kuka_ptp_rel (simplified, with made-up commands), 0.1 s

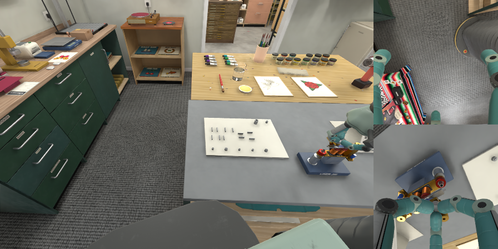R joints 101 109 -91 109 124 -114 29, 260 -611 150, 13 -5 -99, 98 16 12, 8, tips 0 -12 132, 10 6 133, -11 7 133. L joints 3 136 5 99 -79 109 -115, 336 443 398, 0 0 -100, 0 -100 0, 142, tips 0 82 147, 71 -41 147, -71 -41 147. Torso joints 407. Base. Head -18 45. Camera 100 -26 564, 67 -22 -71, -31 -95 0

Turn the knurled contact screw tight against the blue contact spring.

R: PTP_REL {A1 0.28, A2 0.02, A3 -0.47, A4 -0.06, A5 -0.16, A6 0.22, A7 11.40}
R: GRIP(0.0)
L: PTP_REL {A1 0.00, A2 -0.10, A3 -0.01, A4 0.16, A5 -0.03, A6 -0.15, A7 0.19}
SET_torso({t1 1.0})
